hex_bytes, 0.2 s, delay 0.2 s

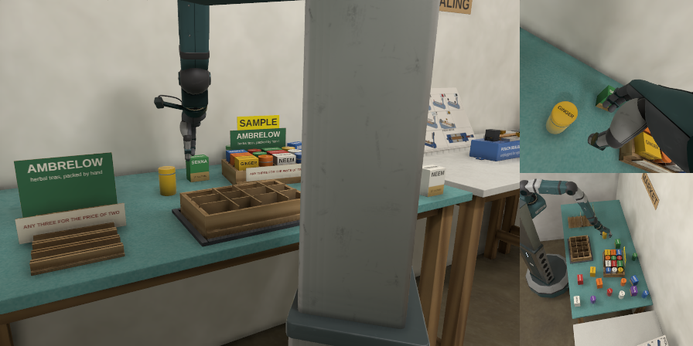R -202 210 1042, -7 100 -1, -14 0 99, 57, tips 15 11 124, 21 83 125, 4 83 126. Base. Camera 322, 0 25 97, 100 0 0

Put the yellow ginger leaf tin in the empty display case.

9B079687280F8517B7674800800800800800800800800800800800800
